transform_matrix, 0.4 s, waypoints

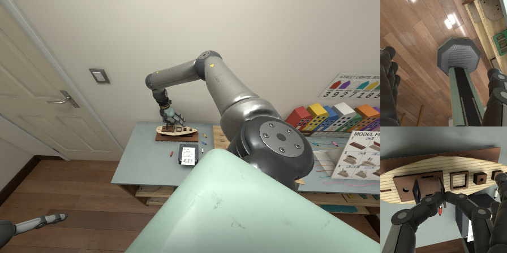R 552 -426 149, -14 -10 -99, -79 -59 17, 0, tips 0 -7 144, 23 78 145, 0 7 146, -23 80 145. L 432 222 303, 0 0 -100, 0 -100 0, 126, tips 0 76 145, 23 -74 147, 0 -74 147, -23 -74 147. Base. Head -51 49. Camera 105 -61 768, 41 -51 -75, -78 -63 0
right matrix: 0.596 -0.792 -0.136 0.552 -0.803 -0.587 -0.102 -0.426 0.001 0.169 -0.986 0.149; gripper: 0.000; thumb: 0.000 -0.007 0.144; index: 0.023 0.078 0.145; middle: 0.000 0.007 0.146; ring: -0.023 0.080 0.145
left matrix: 1.000 0.001 -0.002 0.432 0.001 -1.000 0.000 0.222 -0.002 0.000 -1.000 0.303; gripper: 0.126; thumb: 0.000 0.076 0.145; index: 0.023 -0.074 0.147; middle: 0.000 -0.074 0.147; ring: -0.023 -0.074 0.147
base: 0.000 0.000 0.000
head: -0.889 0.850

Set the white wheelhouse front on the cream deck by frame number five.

right matrix: 0.596 -0.792 -0.135 0.551 -0.803 -0.587 -0.102 -0.426 0.001 0.169 -0.986 0.147; thumb: 0.000 0.013 0.132; middle: 0.000 -0.026 0.124; ring: -0.023 0.080 0.144
left matrix: 1.000 0.001 -0.003 0.432 0.001 -1.000 0.000 0.222 -0.003 0.000 -1.000 0.303
head: -0.887 0.850
